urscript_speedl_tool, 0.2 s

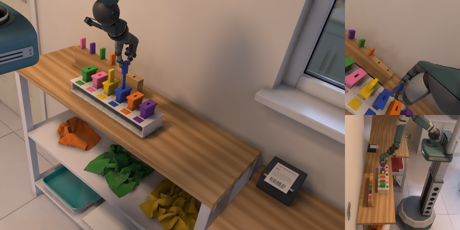R -87 530 1021, -2 100 2, 63 0 78, 9, tips 16 29 124, 16 62 125, 6 45 62. Camera 737, 9 58 81, 99 -15 0

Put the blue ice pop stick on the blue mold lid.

speedl(in_tool([0.003, 0.001, -0.013, 0.00, 0.00, 0.00]), a=5)
rq_move(255)
set_thumb([-0.007, -0.063, 0.021])
set_index([-0.013, 0.062, 0.024])
set_middle([0.000, 0.000, 0.000])
